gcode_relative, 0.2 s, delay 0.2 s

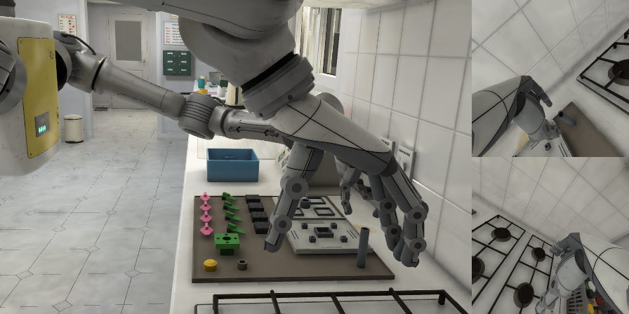R 547 -527 301, 0 0 -100, 98 -18 0, 104, tips 9 -10 133, 25 112 135, 6 113 135, -11 113 131. L 796 -69 141, -1 0 -100, -98 21 1, 27, tips 14 -21 134, 17 -80 135, 7 -47 80, -11 -43 71. Base. Camera 397 -886 479, 13 96 -25, 99 -13 3

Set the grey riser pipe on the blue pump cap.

T1 G91 G1 X-0.1 Y1.0 Z0.5
T2 G91 G1 X0.0 Y0.6 Z-1.1 A0.0 B0.0 C0.0 S27.2
